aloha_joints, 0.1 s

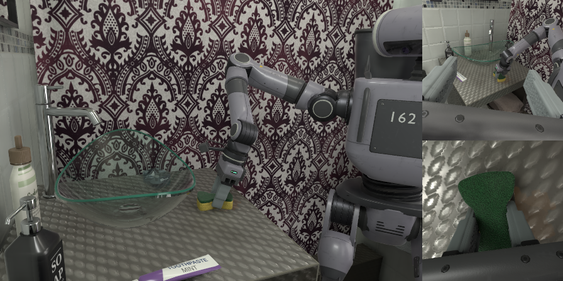R joints -10 112 -19 122 -109 56 100, 336 -493 19, 17 -29 -94, -84 -54 2, 39. L joints 61 26 -8 131 -84 73 4, 317 69 422, 17 -98 -7, -98 -16 -11, 94. Torso joints 301. Camera 1082 -199 400, -89 -38 -25, -40 92 3
[1.065, 0.452, -0.144, 2.283, -1.469, 1.273, 0.069, 1.00, -0.168, 1.957, -0.333, 2.135, -1.897, 0.982, 1.741, 0.41, 0.301]

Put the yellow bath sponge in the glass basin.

[1.067, 0.451, -0.144, 2.280, -1.468, 1.273, 0.068, 1.00, -0.418, 1.914, -0.016, 2.099, -1.895, 1.076, 1.775, 0.40, 0.301]
